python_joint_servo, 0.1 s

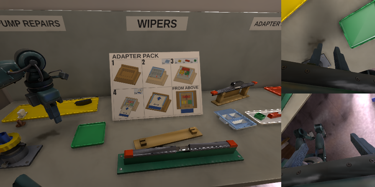R joints 10 132 22 115 -38 97 -147, 285 -304 260, 0 0 -100, 0 -100 0, 110. L joints 107 97 -88 115 -83 109 9, 305 467 87, -1 -1 -100, -16 -99 1, 30. Torso joints 249. Base. Head 24 29. Camera 112 37 383, 80 36 -49, 41 -91 0
right.servo_j([0.178, 2.300, 0.385, 2.008, -0.666, 1.692, -2.562])
right.gripper.move(0.110)
left.servo_j([1.874, 1.701, -1.535, 2.005, -1.453, 1.895, 0.162])
left.gripper.move(0.030)
torso.move(0.249)
base.move(0.000, 0.000, 0.000)
head.move(0.420, 0.508)

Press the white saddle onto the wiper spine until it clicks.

right.servo_j([0.179, 2.297, 0.383, 2.014, -0.669, 1.688, -2.560])
left.servo_j([1.967, 1.730, -1.622, 1.814, -1.546, 1.919, 0.120])
torso.move(0.251)
